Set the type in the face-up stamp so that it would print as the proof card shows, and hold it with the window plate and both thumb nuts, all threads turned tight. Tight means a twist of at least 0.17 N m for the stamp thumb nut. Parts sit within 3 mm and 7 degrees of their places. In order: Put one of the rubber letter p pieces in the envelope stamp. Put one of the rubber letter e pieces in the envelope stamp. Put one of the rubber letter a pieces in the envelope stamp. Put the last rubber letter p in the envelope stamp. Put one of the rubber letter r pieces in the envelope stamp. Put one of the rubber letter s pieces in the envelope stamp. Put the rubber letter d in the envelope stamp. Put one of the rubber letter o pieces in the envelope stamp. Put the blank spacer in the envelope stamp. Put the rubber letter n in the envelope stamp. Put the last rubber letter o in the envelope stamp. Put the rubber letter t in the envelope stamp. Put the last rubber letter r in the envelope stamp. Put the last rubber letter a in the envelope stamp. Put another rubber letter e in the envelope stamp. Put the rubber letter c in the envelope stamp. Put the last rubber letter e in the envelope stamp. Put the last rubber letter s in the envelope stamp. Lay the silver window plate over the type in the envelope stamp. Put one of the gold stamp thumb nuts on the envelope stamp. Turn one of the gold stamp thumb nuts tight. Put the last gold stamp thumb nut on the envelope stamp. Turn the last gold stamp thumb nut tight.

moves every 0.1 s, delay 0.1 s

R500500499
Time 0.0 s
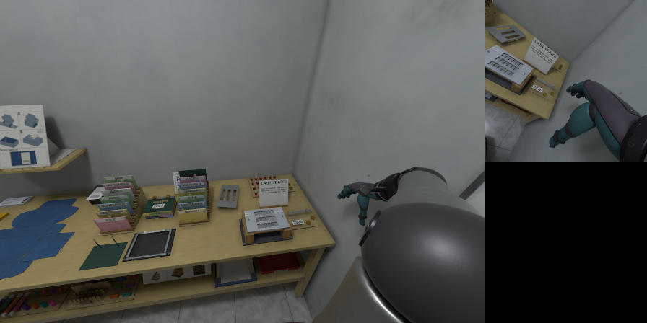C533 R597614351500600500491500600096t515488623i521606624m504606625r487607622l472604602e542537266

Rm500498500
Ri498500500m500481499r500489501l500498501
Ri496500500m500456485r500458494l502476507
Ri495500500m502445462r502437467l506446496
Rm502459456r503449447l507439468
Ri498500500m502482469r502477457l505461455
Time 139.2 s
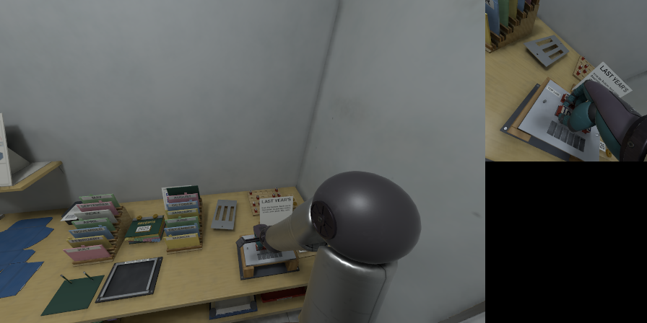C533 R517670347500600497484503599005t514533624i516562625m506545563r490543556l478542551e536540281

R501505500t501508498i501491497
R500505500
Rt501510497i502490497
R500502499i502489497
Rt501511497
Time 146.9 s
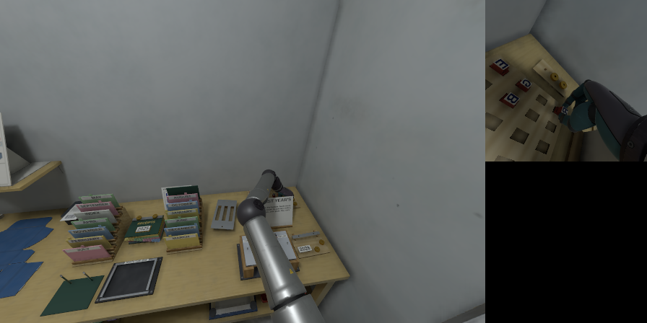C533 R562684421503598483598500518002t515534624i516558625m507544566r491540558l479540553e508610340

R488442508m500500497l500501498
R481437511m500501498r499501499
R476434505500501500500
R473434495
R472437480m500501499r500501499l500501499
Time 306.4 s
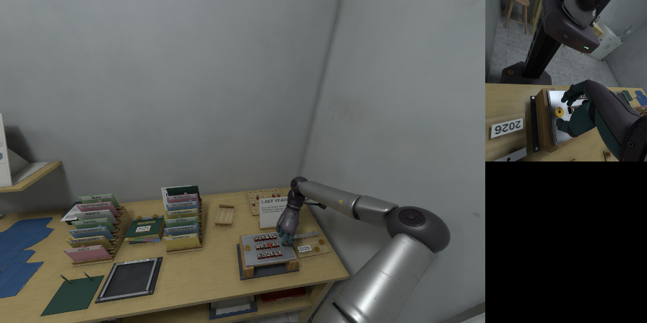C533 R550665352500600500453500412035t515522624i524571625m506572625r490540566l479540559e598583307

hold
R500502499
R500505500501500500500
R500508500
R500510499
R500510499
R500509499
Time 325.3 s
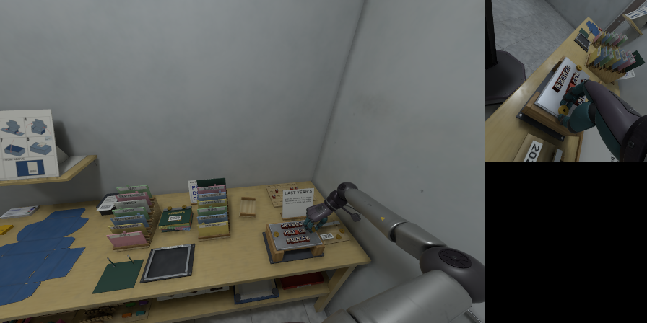C533 R583671368501600499400501504016t515532624i524562625m506563625r490543556l478542551e617600286

R500499498502576501500t505515495i498491497
R500499498502576501500t504513496m499494498
R500499497502565501500t502507498i499495499m500497499
R500499497502546501500t499500500i500499500m500501500
R500499498502526501500t499498500i500502500m501503500
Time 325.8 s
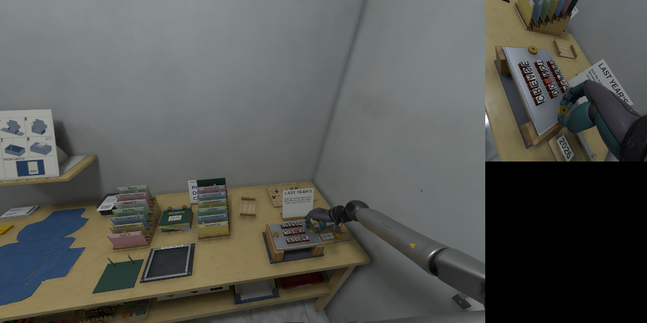C533 R583670368500600500441501581018t515531624i524564626m506564625r490543556l478542551e614583269

R500500498501512500500t500496500i500504500m500504500
Rt500492500i500509500m500507500r500499502l500499501
Ri500509499m500507500r500496504l501498505
Ri500505499m500503500r500499505l500499504
Ri500501500r500499503l501498504
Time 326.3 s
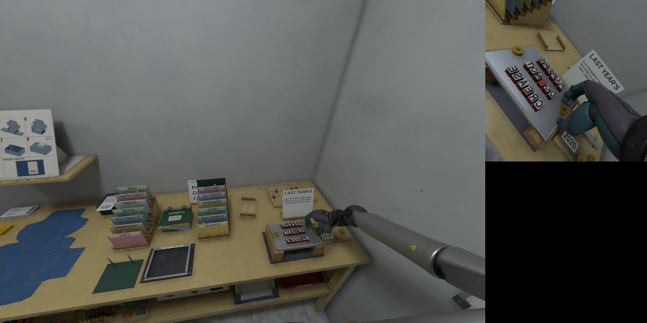C533 R583671368500600500450500587035t515523624i524573625m506572625r490541559l478540554e612579268

Ri500499500r500501504l500499504
Rl501499504
Ri500499500r500501503
R499499500t500499500r500500502
R498499500l500500501
Rr500499501
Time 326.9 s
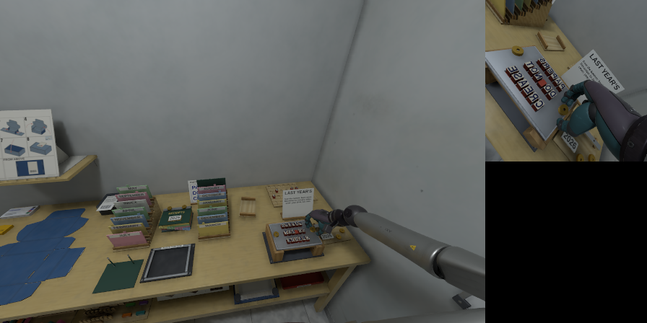C533 R583671368500600500450500587035t514522624i524572625m506572625r490541564l479539559e612579268

Rr500499501
hold
Rr500499501
hold
R500499500500497500500
R500498500500478500500
R500496500500456500500
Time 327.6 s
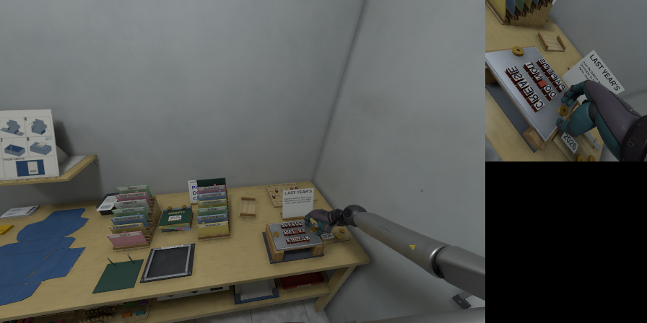C533 R583670368500600500446500584035t514522624i524572625m506572625r490540566l479539559e613580268

R501493500500438500500
R501491500500429500500
R500492500500426501500
R499494500500424501500
R499496500499424501500
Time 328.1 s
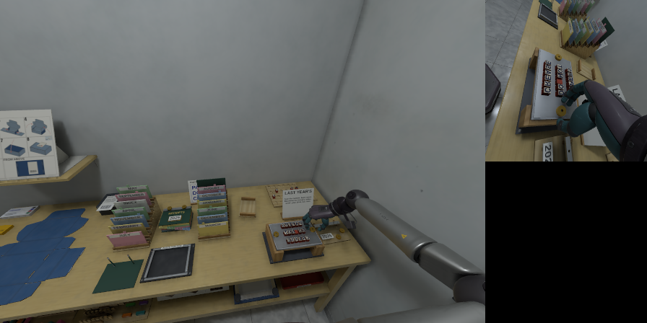C533 R583668369501600501401501512035t514522624i524572625m506572625r490540566l479539560e619602282

R499497500499424500500
R499498500499424500500
R498498500499424499500e468498561
R498498500499424499500e461477554
R498498501499424499500e453456546
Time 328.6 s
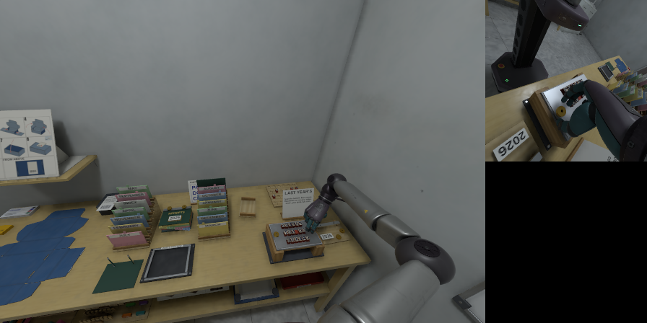C533 R583668369500600501437501423035t514522624i524572625m506572625r490540566l479539559e609605306

R498497500499424499500e447441538
R498497500499424499500e448439526
R499497499499424499500e452442514
R500497498499424499500
R500498498499424499500
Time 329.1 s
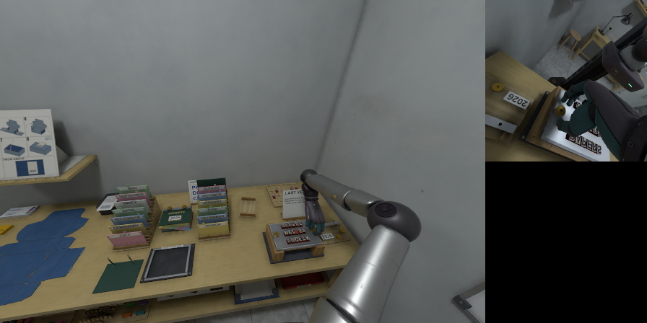C533 R583668369500600501532501405035t514522624i524572625m506572625r490540566l479539560e591583315

R499498498499424499500
R498499498499424500500
R498499498499424500500
R499502498500425499500
R499505498500425499500
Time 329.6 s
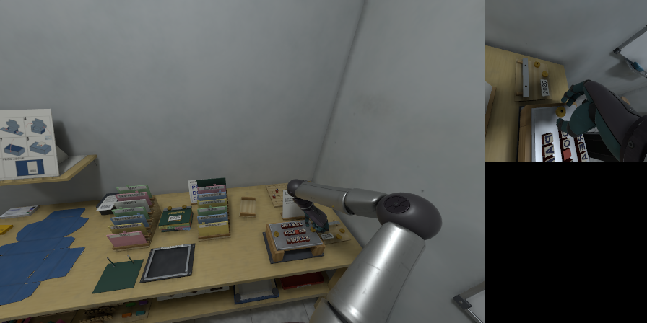C533 R583668369500600501597501476035t514522624i524572625m506572625r490540566l479539559e590571305

R499507497500425499500e517481450
R498508497500424500500t501505500i500495500m500496500e521487445
R498506497500424500500t501510500e524492440
R499503497500428500500i500495500m500495500e523496441
R499500497501446500500t500503500i500495500m500495500
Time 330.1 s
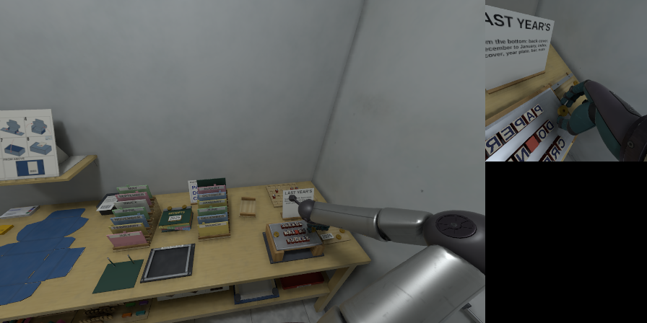C533 R583671369500600499573501569023t515529624i524567625m506568625r490540566l479539560e597566285

Ri500495500m500495500
Rt500503499i499497499m500498499
Rt501517495i498491497m499493497r500501498l500501498
Rt503529489i498486495m499487494r500500497l501500497
Rt503529488i498485495m499486494r500500497l501501497
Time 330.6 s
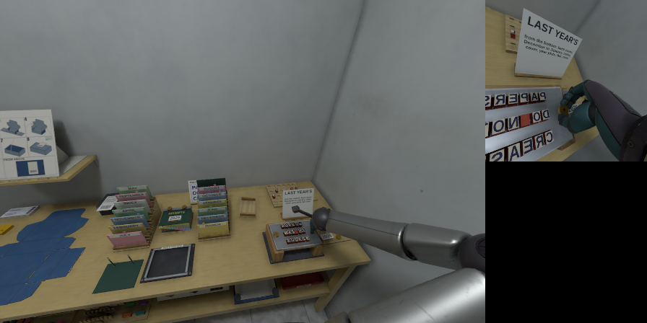C533 R583671368500600500551500586016t515533623i523564625m506564625r490540564l479539558e600566278

R500499500500504500500i498484495m500486494r500500497l501501497
R500499501500522500500t503526489i498485495r500500497
R500499501500544500500t503523491i498487496m500488495r500500497l500500498e487501537
R499499501500562500500t503520493i498490497m500491497r500500497l500500498
R499499501500571499500t502517494i498492497m500493497l500500498
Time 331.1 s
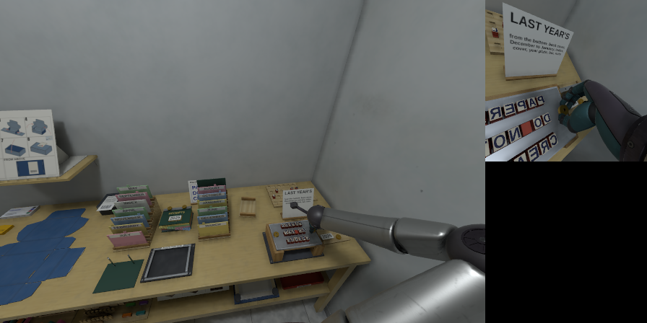C533 R583671369499600500577501564015t515533624i524563625m506563625r490540560l479540554e597566286

R500499500500574499500t502514496i499493498m500494498r500501497l500501498e480516561
R500499500500575499500t502512496i499494498m500495498l500501498
R500499500499576499500t503511497i499495499
R500499500499576499500t503511497i499496499m500496499r499501499l500501499
R500499500499576500500t503512497e492531541
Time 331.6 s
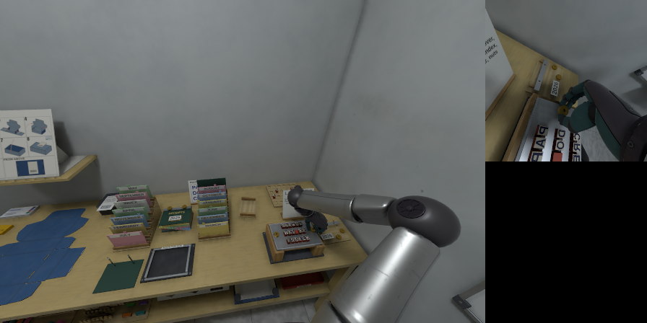C533 R583671369499600501596501472017t514531624i524563625m506563625r490541557l478541551e590573307

R500499500499576500500t503513496m500495498r499501499
R500500499499576500500r500502499
R500500499499576500500t503511497
R500500499499576500500
R501499499500576501500t503513496i499493498m500494498
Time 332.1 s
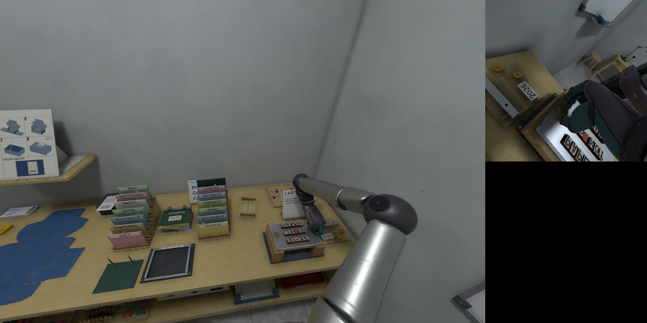C533 R583671369500600501528501404017t515532624i524564625m506564625r490543556l478542551e590583316

R501499499500576501500t503514496
R501499499500575501500t502515496i499492498m500493498e525513483
R501500498499575501500e535517471
R501500498500575501500e546522456
R500500498500576501500t502513496i498493498m500494498e554531442
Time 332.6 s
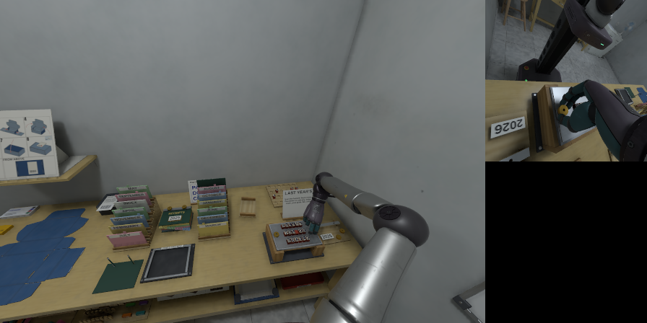C533 R583671369501600501435501424016t515532624i524563625m506563625r490543556l478542551e600589309

R500500498500576501500t502511497i498495499m500496499e556537430
R500500498500576501500t503509498i499496499e551538423
R500499498501576501500t503508498m500497499e541530420
R499499498501576501500t503507498i499496499e527511423
R499499498502576500500i499497499m500498499
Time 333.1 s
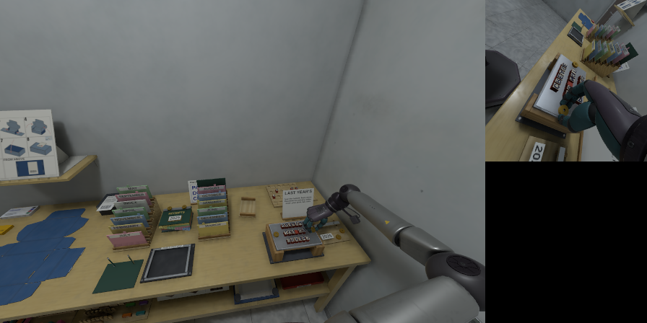C533 R583671369501600499401501514017t515532624i524563626m506564625r490543556l478542551e618601283

R498499498502575500500t502506498m500497499r500499501l500499501
R498499498502572500500t501505499m500498499l500500501
R498500497502555501500t500502500i500499500m500499500r500501500l501500500
R498500498502535501500t500499500i500501500m500501500r500501499l500501499
R499500498t500497500i500503500m500503500
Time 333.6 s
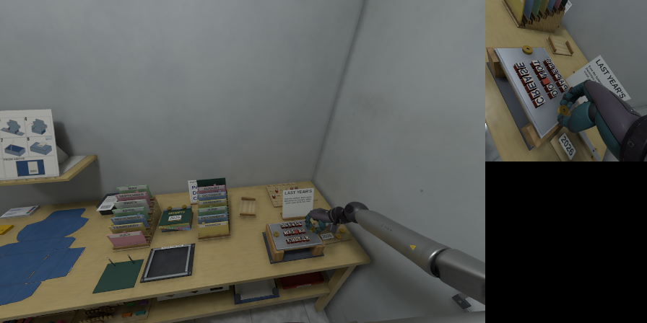C533 R583671369500600500445500584019t515530624i524564626m506565625r490543556l478542551e614582268

R499500499501507500500t500495500i500505500m500505500
Rt500491500i500508500m500508500r500498503l501498503
Rt500494500i500505500m500505500r500499503l501497504
Rt500495500r500498506l500498504
Rt500499500l501498503
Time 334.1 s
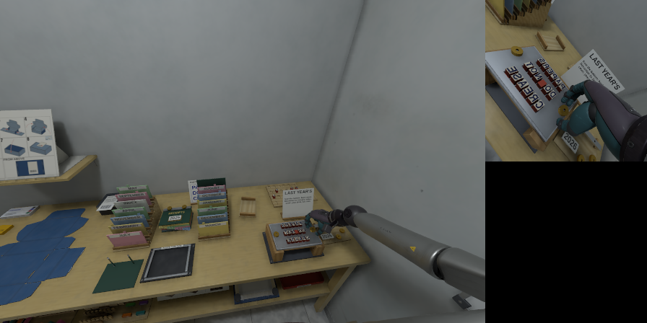C533 R583671368500600500450500587035t515522624i524572626m507572625r490542560l478540554e613580268

R499499499500496500500l501498503
R499497499500478500500r500500502l501499503
R500495500500456499500r500500502
R501493500500438500500r500500502
R501492501500429500500r500500502l500501501
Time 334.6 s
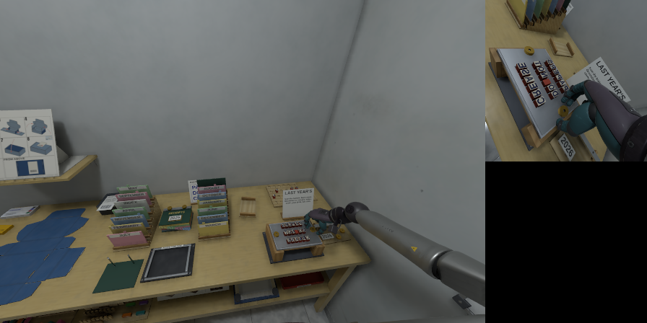C533 R583670369501600500424501565035t515522624i524572626m507572625r490541564l479538558e618592270

R500492500500425501500
R499494500500424501500l500501501
R499496500500424501500l500500501
R499497500499424500500
R499498500499424500500
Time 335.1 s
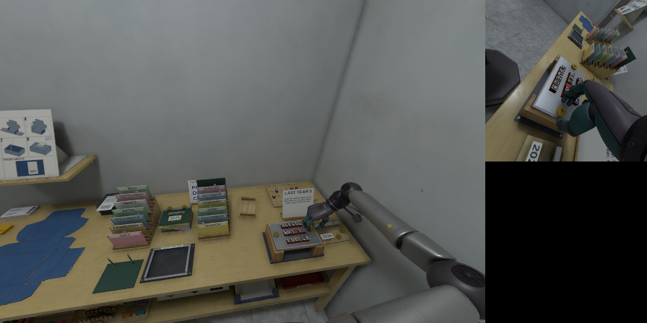C533 R583668369500600501404500472035t515522624i524572626m507572625r490541565l479539560e616606292

R498498500499423499500
R498498500499423499500e461476554
R497498500499424499500e454456547
R498497500499424499500e448439538
R498497500499424499500e447436527
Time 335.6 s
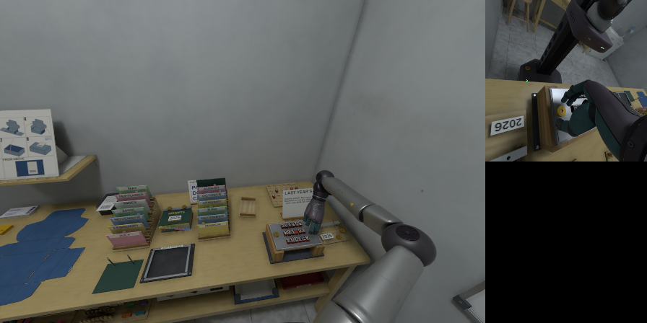C533 R583668369500600501472501404035t515522624i524572626m507572625r490541566l479539560e602597312

R499497499499424499500e452440515
R499497498499424499500
R500498498499424499500
R500498498499424499500
R499499498499424499500
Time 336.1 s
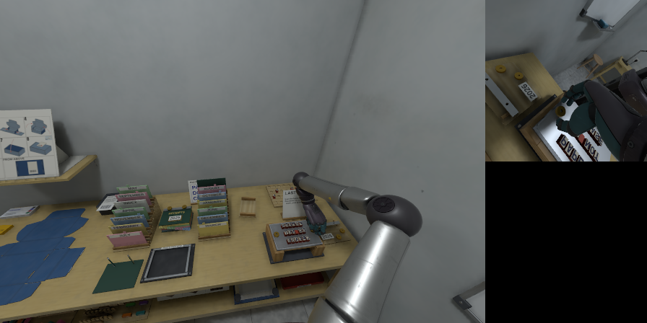C533 R583668369500600501567501425035t515522624i524572626m507572625r490541566l479539560e590578313

R499499498499424499500
R498502498500425500500
R498505498500425500500e514478454
R498507497500425500500e518483449
R499508497500424499500t500505500i500494500m500495500e522488444
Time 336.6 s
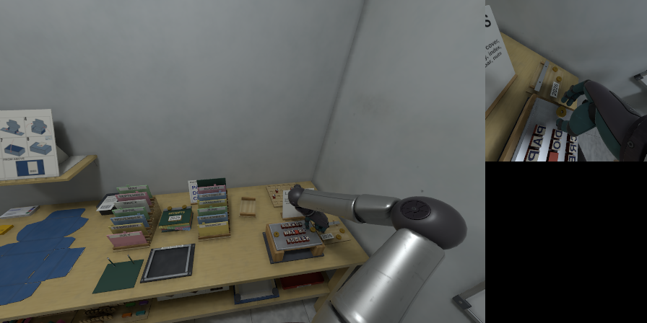C533 R583669369500600500599500516035t515522624i524572626m507572625r490541566l479539560e593568298

R499506497500424500500e523492440
R499503497500428500500t500505500i500494500m500495500e523497440
R499500497501446500500t500504500i500495500m500495500
R499499498t500504500m500495500
Rt500504500i500499500
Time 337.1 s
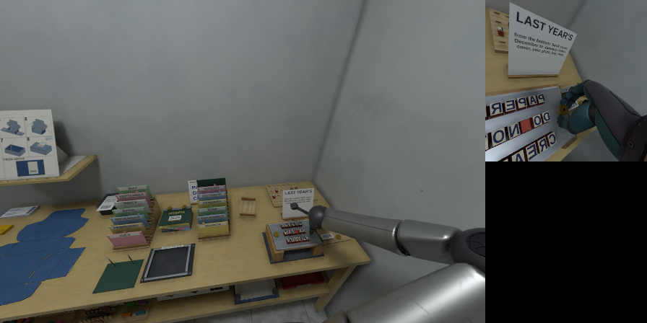C533 R583671368500600500554500584022t515528624i524565626m507565626r490541566l479539560e600567279

Rt501506498i499495498m500497498l500500499
Rt501514496i499491497m499494497r500500497l501500497
Rt501511496i499492497m500495497
R500499500500504500500t502514495i499491497m500493497r500500497l501501497
R500499500500522500500t502515495r500500497l501501497
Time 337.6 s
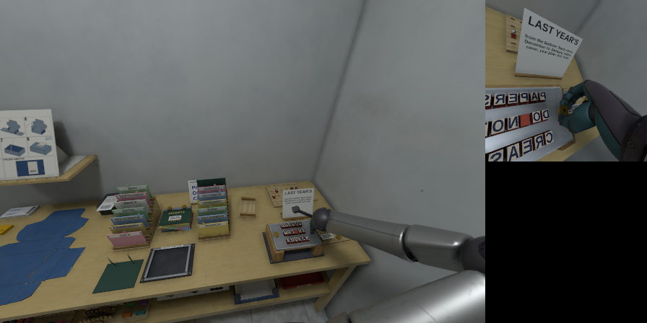C533 R583671368500600500551500586017t514531623i524563625m506563624r490541563l479539557e601567278

R499499500500544500500t503518494i498490497m499491497
R499499501500562500500t503520494i498489497m499490497r500500497l500500498e482504552
R499498501500571499500t504523492i497488496m499490496r500500497l500500498
R499498501500574499500l500500498
R499498500500575499500t504520493i498490497m500492497r499501498l500501498e482521558
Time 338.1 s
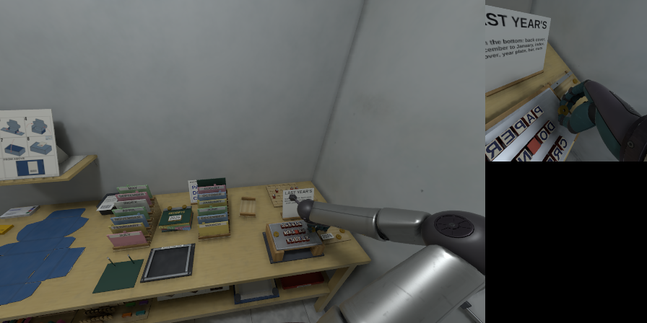C533 R583671369499600501595501531016t514531624i524562625m505562624r491540558l479540553e595568295

R499498500500576499500t503518494i499491497m501493497r499501498
R499499500499576499500t503516495m501494498
R500499500499576500500t503515496i498492498m501495498r500501499l500501499
R500498500499576500500t504513496i498494498
R500498500499576500500t504512497m500495498r500502499
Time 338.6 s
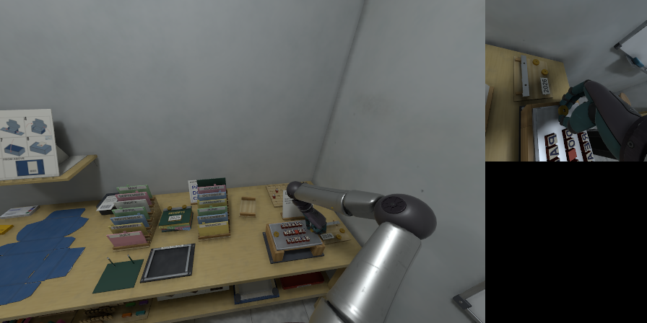C533 R583671369500600501578501437017t513531624i524562625m506563625r490542556l478541551e590578312

R500499500499576500500t504511497i499494498e506530518
R501499500499576500500m500495498
R501499500500576500500
R502499499500576501500i498492498
R501499499500576501500t503512497m500494498
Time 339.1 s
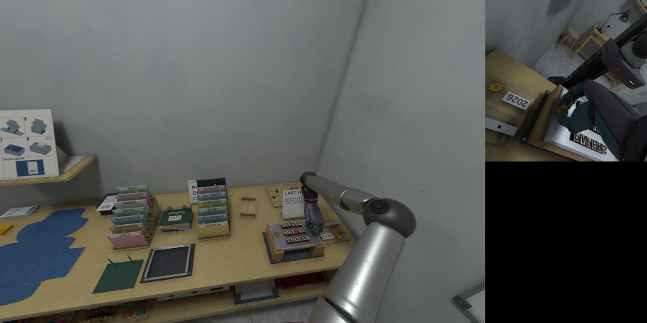C533 R583671369501600501489501401017t514531624i524562625m507563625r490543556l478542551e593587316

R501499499500576501500e530510471
R500499499500575501500i499494498e540515459
R500499499500569501500t505511497i499495498m499493497e546523451
R500499499500561501500t506510497i499496499m499494498e545526447
R500499500500555501500t508509497e540528446
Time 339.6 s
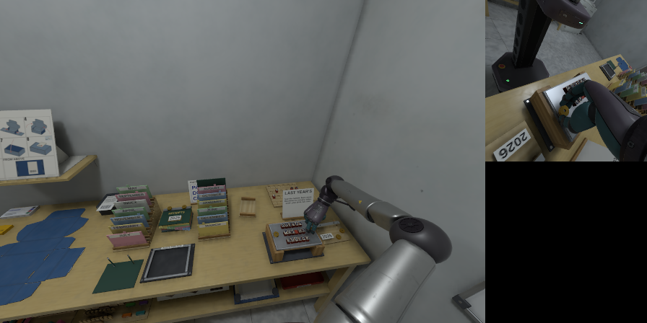C533 R583671368501600500413501450017t512531624i524561625m507565625r490543556l478542551e607593302

R499499500501552501500t508510497m499492497e535528446
R499499501501552500500t505511497i499496499m499490497e530526445
R499499500501551500500t504513496i498494498
R499499500501551500500t501512496m500491496e516505449
R499499501501551500500e510496452
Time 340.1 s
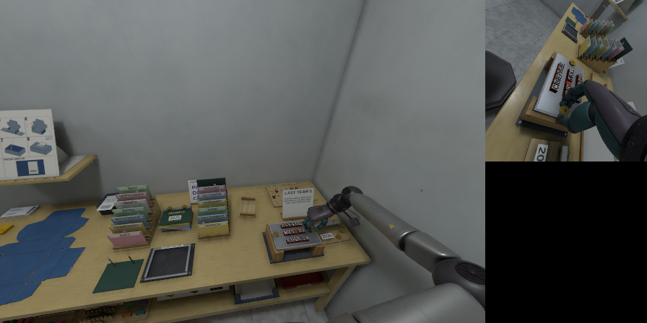C533 R583671368500600500401500516016t515532623i524560625m506565625r490543556l478542551e619600283

R500499501501551500500t504512497
R500499500501551500500t504513496
R500499499501550500500t504515496i499493498m499491497
R499499499501548500500t503512497i499495499m499493498
R500499499501538500500t501504499i500498499m500498499
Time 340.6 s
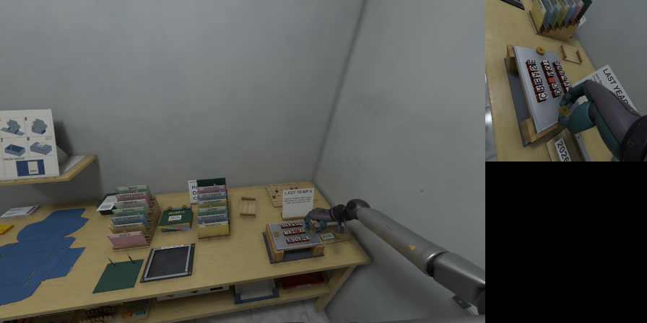C533 R583671368500600500432500573017t514531624i524561625m507564625r490543556l478542551e617590269

R500499500501525500500t501499500i500502500m500501500
Rt500497500i500505500m500503499
Rt501495500i500506500m500504499
R500500499500502499500t500492500i500510500m500507500r500498503l500499504
Rt500494500i500507500m500504501l500499503
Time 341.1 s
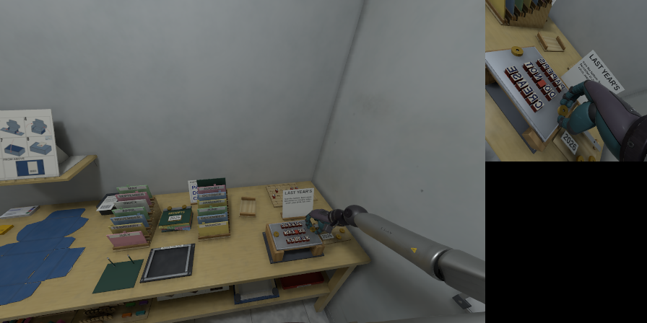C533 R583671369500600501450499586028t515526624i524568625m507569624r490543557l478541552e613581267

Rr500498507l501498506
Rr500500504l500499503
R499499499500497500500r500500503l500500503
R499498499500481500500r500500502l500500502
R500496500500463500500r500500502
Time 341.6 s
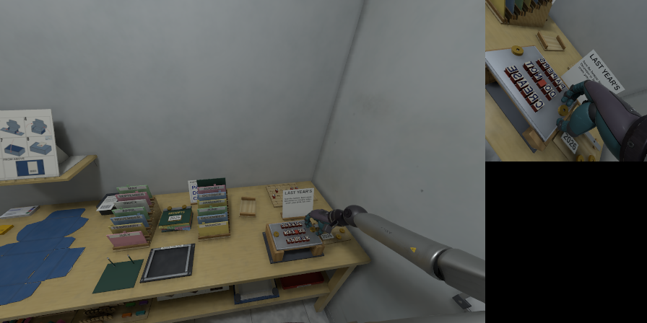C533 R583671368500600501447500585035t515522624i524572625m507571625r490541563l478540558e614582268

R500495500500448500500m500501500r500500502
R501495500500441500500r500500502l501500501
R500499500500438500500
R499503500500437500500r500499501
R499504500499436500500
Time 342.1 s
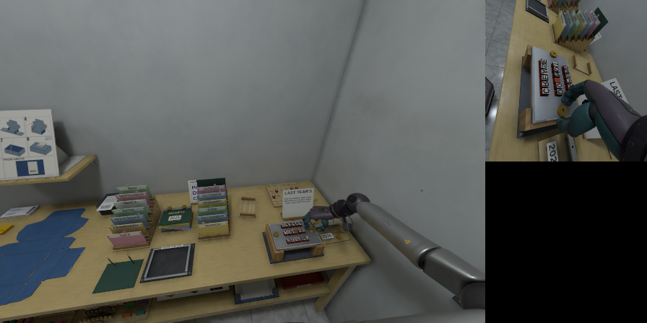C533 R584670369501600501404500527035t515522624i524572625m507572625r490541566l479539559e620602278

R499502500499439500500
R499501500499455500500
hold
hold
hold
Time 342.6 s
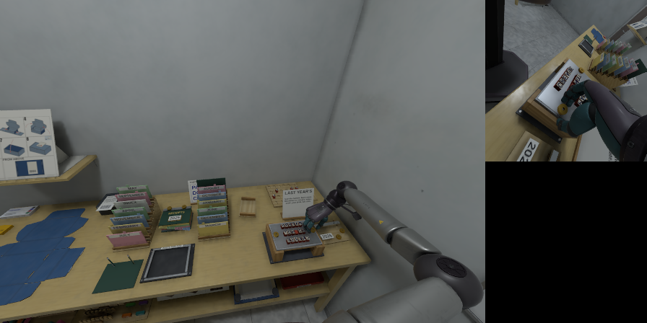C533 R584671369500600501404500472034t515522624i524572625m506570625r490540566l479539559e617608293

hold
Rm500503501
hold
Rm500504501
hold
R498499498m500504501
R497499497t500505501i500495501m500497501
Rt500511500i500489500m500496500
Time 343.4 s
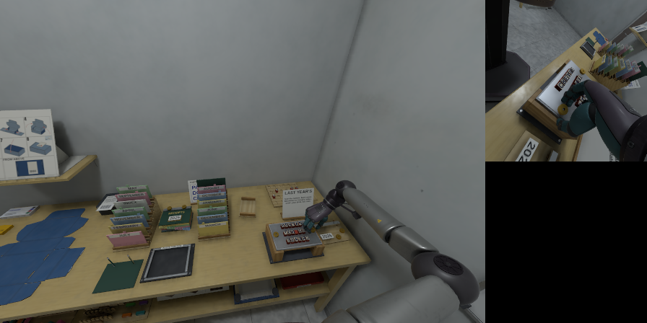C533 R583671369500600500404500471033t515523624i524571625m506570625r490540566l479539559e616608293

Rt500510500i500492500m500495500
Rt500505500i499494500m500495500
Rt500498500i499499500m500495500
Rt501506498i499495499m500498499
Rt502520493i499490496m500493496r500500498l500500498
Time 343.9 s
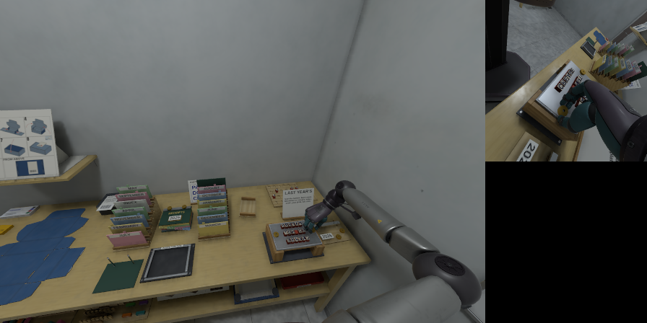C533 R583671368500600500404500471019t514529624i524563626m506563626r490540566l479539559e617607293

Rt504531488i498485494m499489494r500500497
R499499499500502500500t504528489r500500497l501500497
R499499499500512500500t504528489i497485495m499488495r500500497
R499499499500524500500r500500497l501501498
R499499498500535500500t505527489i497486495r500500497l500500498e510494468
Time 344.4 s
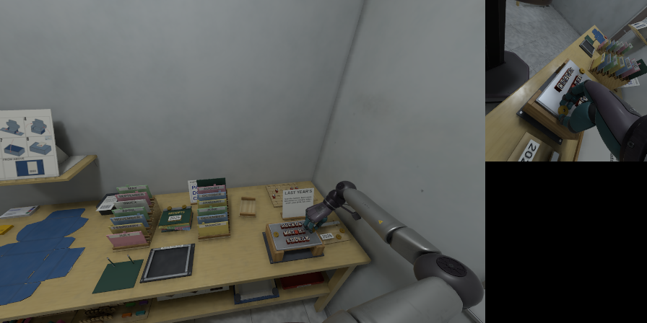C533 R583671368500600500402500480015t512532624i524562625m505563624r490540562l479540556e617607291

R499499498501540500500t506525491i497487496m501490496r500500497l500500498
R498499499501542500500t508522492i498489496m501490496l500500498
R498499499501543500500t508520493i498491497m500491496r500501497l500501498
R499499499501543501500t508518494i498492497m499491497l500501498
R499499499501543501500t509516495i498493498m499492497
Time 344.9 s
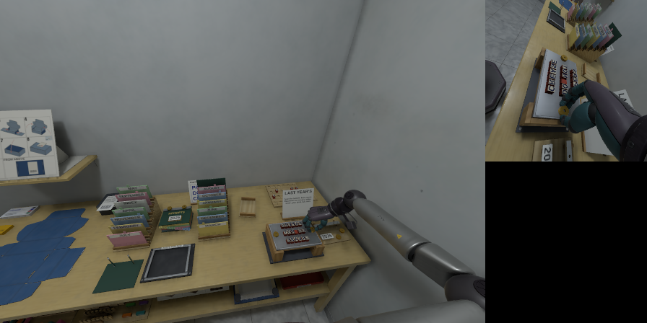C533 R583671368501600500406501534015t511532623i524560625m506564625r490541558l479541552e620602277

R499499499501543501500t509515495i498494498r499501499l500501499
R499499499500541500500t509515496m500492497l500501499
R499499499500531500500t510515496r500501499
Rt506517494m499490496r500502499
Rt504518494i499495498m499488495
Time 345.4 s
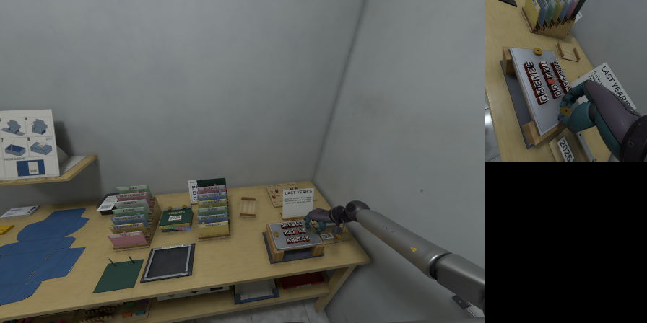C533 R582671368500600500431500573012t519535623i523557624m506565625r490542556l478542551e618590268

R502499501501503500500t499515495i499495499m499487495
Rt499516495m500486495
Rt499516494
Rt499512496i499497499m500489496
Rt500504499i500499500m499496499
Rt500499500i500501500m499501500
Rt500497500i500503500m499503500
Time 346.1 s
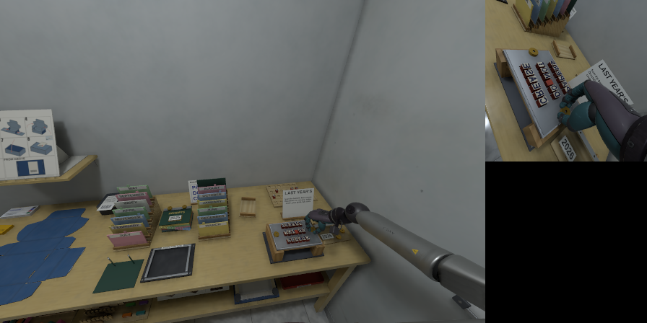C533 R582671368499600500433500574013t518534624i523557625m507566626r490543556l478542551e618589268

Rt500495500i500505500m500505500
Rt498487500i501515500m500511499r500498504l500498504
Ri500517499m500507499r500499504l500499503
Rt498492501i500513500m500502500r500498507l501498506
Ri500503500l500500503
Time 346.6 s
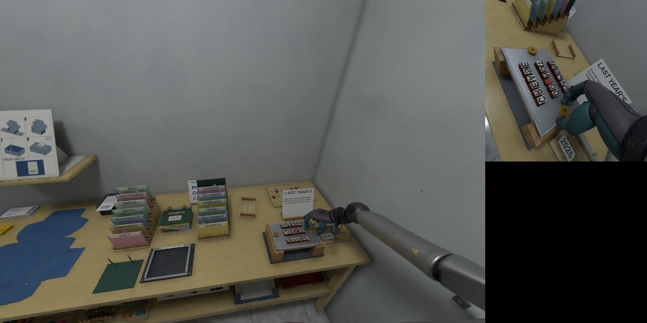C533 R583671368500600500433500575039t517521624i524574625m506576625r490541559l478540554e617590268

Rt499499500i500498501r500500503l500500503
R499498499t499500500r500500502l500500502
R499488499r500500502
R499474499
R500457495r500500502l501500501
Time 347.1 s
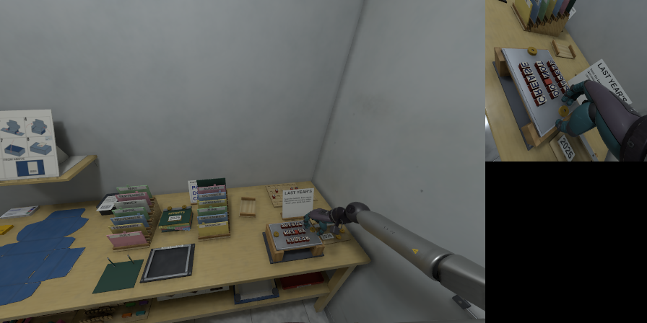C533 R583669368500600500433500574039t515520625i524574625m506574626r490541565l478540558e617588267

R500444489e490478479
R501435484l500499501e488477473
R501434480e492486470
R501442482e494490474
R501454485e495493480
